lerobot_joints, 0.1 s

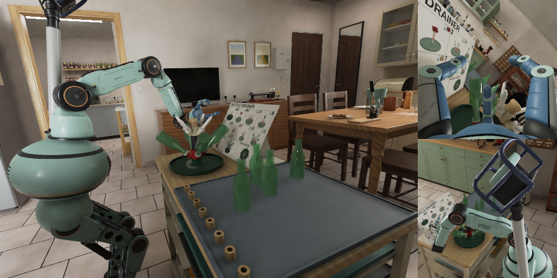R joints -6 56 91 79 -102 48, 541 -178 238, 19 -95 25, -95 -11 30, 85, tips 0 -50 147, 44 26 147, -43 25 147. Torso joints 232. Base. Camera -122 -999 344, 59 77 -23, 78 -62 -6
{"j1.pos": -6.3, "j2.pos": 55.7, "j3.pos": 90.8, "j4.pos": 78.9, "j5.pos": -102.0, "j6.pos": 47.5, "grip.pos": 60, "thumb_x.pos": 0.0, "thumb_y.pos": -50.4, "thumb_z.pos": 146.6, "index_x.pos": 44.1, "index_y.pos": 25.8, "index_z.pos": 146.6, "middle_x.pos": -43.2, "middle_y.pos": 25.4, "middle_z.pos": 146.6, "t1.pos": 231.6, "forward.pos": 0.0, "left.pos": 0.0, "turn_left.pos": 0.0}

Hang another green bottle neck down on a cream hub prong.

{"j1.pos": -5.3, "j2.pos": 47.8, "j3.pos": 101.4, "j4.pos": 73.8, "j5.pos": -100.2, "j6.pos": 41.4, "grip.pos": 60, "thumb_x.pos": 0.0, "thumb_y.pos": -50.0, "thumb_z.pos": 146.6, "index_x.pos": 44.2, "index_y.pos": 25.8, "index_z.pos": 146.9, "middle_x.pos": -43.5, "middle_y.pos": 25.5, "middle_z.pos": 146.7, "t1.pos": 231.5, "forward.pos": -0.1, "left.pos": -0.2, "turn_left.pos": 0.0}
